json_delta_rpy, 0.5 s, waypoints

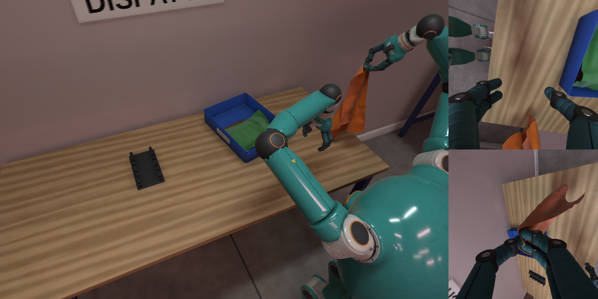R 471 -298 439, 57 2 -82, -80 21 -56, 0, tips 0 -6 146, 12 3 147, -12 3 148. L 424 -27 215, 6 -9 -99, 100 6 5, 69, tips 0 44 146, 12 -43 147, -12 -43 147. Base. Camera -27 711 977, 57 -39 -72, -55 -83 1

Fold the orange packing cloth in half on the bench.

{"right": {"position": {"x": 0.2, "y": 6.4, "z": 2.1}, "rotation": {"roll": 7.0, "pitch": 0.4, "yaw": -9.7}, "thumb": {"thumb_x": 0.0, "thumb_y": 14.3, "thumb_z": -7.1}, "index": {"index_x": 0.0, "index_y": -11.0, "index_z": -5.0}, "middle": {"middle_x": 0.0, "middle_y": -12.0, "middle_z": -5.6}}, "left": {"position": {"x": 12.7, "y": 6.9, "z": -9.5}, "rotation": {"roll": -8.1, "pitch": -1.2, "yaw": -0.4}, "grip": 0.56, "thumb": {"thumb_x": 0.0, "thumb_y": 0.5, "thumb_z": 0.0}, "index": {"index_x": 0.0, "index_y": -0.6, "index_z": 0.0}, "middle": {"middle_x": 0.0, "middle_y": -0.6, "middle_z": 0.0}}, "base": {"forward": -0.2, "left": -0.1, "turn_left": 0.0}}
